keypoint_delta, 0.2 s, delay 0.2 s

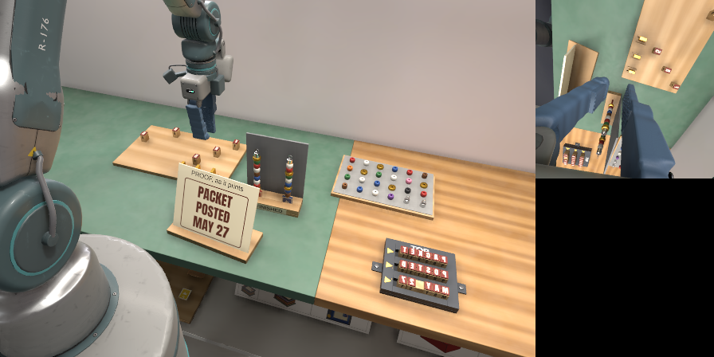R -135 496 763, 0 100 -1, 30 1 95, 26. Base. Camera 686, 1 65 76, 100 -2 0

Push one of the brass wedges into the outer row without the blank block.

R490598533500499503500499503 B500500500
